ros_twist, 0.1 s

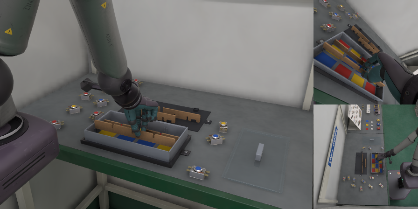R 368 -183 52, 5 -5 -100, 100 -2 5, 0, tips 15 39 124, 24 54 126, 7 53 126, -10 43 56, -22 42 52. Camera -325 -510 501, 84 33 -43, 37 -93 0

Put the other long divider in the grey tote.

twist: {linear: {x: 0.005, y: 0.000, z: -0.005}, angular: {x: 0.00, y: 0.00, z: 0.00}}
gripper: {position: 0.000}
thumb: {thumb_x: 0.000, thumb_y: 0.000, thumb_z: 0.000}
index: {index_x: 0.000, index_y: 0.000, index_z: 0.000}
middle: {middle_x: 0.000, middle_y: 0.000, middle_z: 0.000}
ring: {ring_x: 0.000, ring_y: 0.000, ring_z: 0.000}
little: {little_x: 0.000, little_y: 0.000, little_z: 0.000}
